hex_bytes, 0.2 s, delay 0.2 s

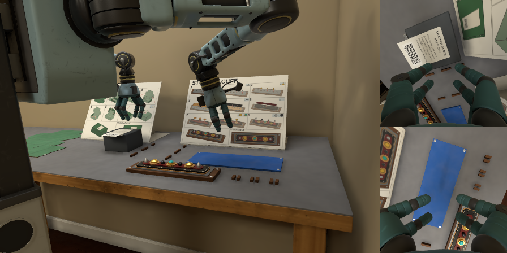R 99 176 783, 27 96 -3, -11 0 -99, 39, tips 19 -28 112, 19 28 112, -19 28 113, -19 -28 112. L -251 154 1034, 0 100 0, 69 0 73, 40, tips 19 28 131, 19 -28 131, -19 -28 131, -19 28 131. Base. Camera 293, -1 20 98, 100 6 0

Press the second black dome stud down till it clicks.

800800800800800800A62800800800800800800800800800800800800800800800800800800A3D800800800800800800800800800800800800800800800
